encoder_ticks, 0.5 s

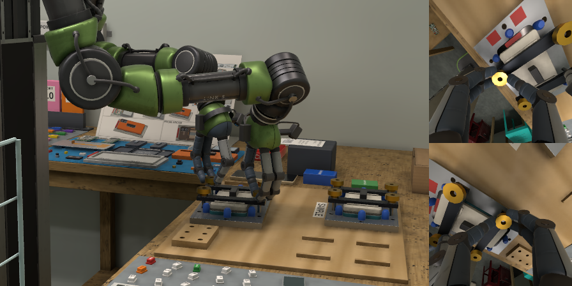R joints -28 10 85 40 -104 82, 429 45 62, 0 0 -100, 69 -72 0, 16, tips 0 -14 144, 12 18 146, -12 20 146. L joints -19 -30 123 15 -55 157, 316 116 63, 0 0 -100, 78 -62 0, 17, tips 0 19 143, 12 -14 146, -12 -17 146. Torso joints 731. Base. Camera 669 -1224 411, -25 95 -20, 97 26 3
1727,2167,3017,2501,863,2977,16,0,-14,144,12,18,146,-12,20,146,1827,1707,3446,2213,1419,3831,17,0,19,143,12,-14,146,-12,-17,146,731,0,0,2048

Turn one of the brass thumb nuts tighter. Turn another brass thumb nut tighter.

1696,2048,3163,2362,1272,3585,1,0,5,135,12,2,140,-12,0,139,1945,1783,3401,2493,1066,3219,2,0,0,135,12,1,139,-12,2,139,731,0,0,2048
